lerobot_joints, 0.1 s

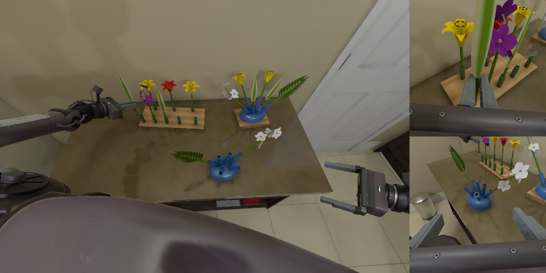R joints -21 70 10 99 -65 46 -165, 389 -286 248, 16 91 -38, 99 -17 0, 110. L joints 36 81 -77 72 12 32 -102, 555 509 175, 80 -39 -46, -44 -90 1, 7. Torso joints 868. Base. Camera 123 22 746, 53 16 -83, 29 -96 0
{"right_j1.pos": -21.2, "right_j2.pos": 69.9, "right_j3.pos": 9.6, "right_j4.pos": 98.6, "right_j5.pos": -64.8, "right_j6.pos": 46.2, "right_j7.pos": -164.6, "right_grip.pos": 100, "left_j1.pos": 35.9, "left_j2.pos": 80.6, "left_j3.pos": -77.1, "left_j4.pos": 72.5, "left_j5.pos": 11.7, "left_j6.pos": 31.8, "left_j7.pos": -102.3, "left_grip.pos": 6, "t1.pos": 867.5, "forward.pos": 0.0, "left.pos": 0.0, "turn_left.pos": 0.0}

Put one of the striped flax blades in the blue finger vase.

{"right_j1.pos": -21.1, "right_j2.pos": 69.9, "right_j3.pos": 9.6, "right_j4.pos": 98.6, "right_j5.pos": -64.8, "right_j6.pos": 46.2, "right_j7.pos": -164.6, "right_grip.pos": 100, "left_j1.pos": 35.1, "left_j2.pos": 89.1, "left_j3.pos": -77.8, "left_j4.pos": 86.4, "left_j5.pos": 8.8, "left_j6.pos": 26.2, "left_j7.pos": -102.3, "left_grip.pos": 7, "t1.pos": 867.5, "forward.pos": 0.0, "left.pos": 0.0, "turn_left.pos": 0.0}
